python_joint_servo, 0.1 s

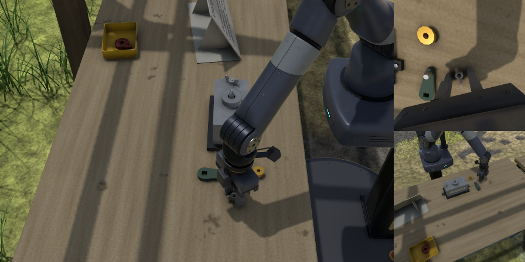R joints -43 55 81 -1 43 10, 426 334 13, 1 0 -100, -54 84 -1, 36. Torso joints 564. Base. Camera 471 964 958, 5 -66 -75, -100 -6 -1
arm.servo_j([-0.742, 0.964, 1.415, -0.010, 0.753, 0.180])
arm.gripper.move(0.036)
torso.move(0.564)
base.move(0.000, 0.000, 0.000)

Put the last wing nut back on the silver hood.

arm.gripper.move(0.000)
